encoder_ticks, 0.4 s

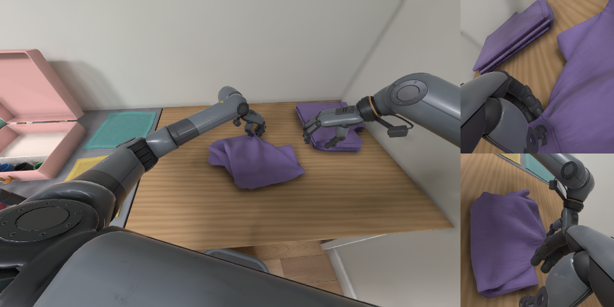R joints 52 80 -43 117 111 -63 -33, 521 -179 147, 1 0 -100, 22 97 0, 44, tips 17 17 123, 26 77 125, 6 77 124, -15 77 121. L joints 48 34 -44 88 68 -63 -16, 636 35 16, 1 -2 -100, -46 89 -2, 10, tips 18 -39 119, 25 -63 122, 6 -68 122, -15 -70 121. Torso joints 551. Base. Head 14 52. Camera 122 18 519, 60 15 -79, 24 -97 0
2645,2958,1561,3377,3312,1327,1678,44,17,17,123,26,77,125,6,77,124,-15,77,121,2596,2440,1549,3051,2818,1334,1862,10,18,-39,119,25,-63,122,6,-68,122,-15,-70,121,551,0,0,2048,2207,2640

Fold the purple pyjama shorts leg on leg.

2646,2956,1560,3375,3311,1326,1678,44,17,17,123,26,76,125,6,77,124,-15,77,121,2590,2445,1551,3055,2820,1336,1859,0,19,-54,115,24,-51,120,6,-59,121,-14,-61,121,551,0,0,2048,2208,2640
